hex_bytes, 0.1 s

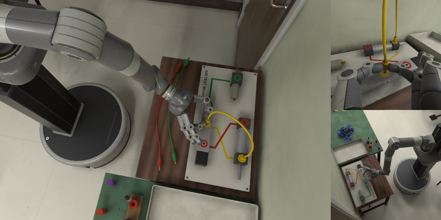R 134 916 289, 78 37 -50, -54 1 -84, 9, tips 0 -18 158, 30 94 177, 0 14 160, -30 93 177. Camera 1008, -3 94 34, 100 3 0

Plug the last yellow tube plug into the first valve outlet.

7EE7FF80C800800800FFF800800800800800800800800800800800800
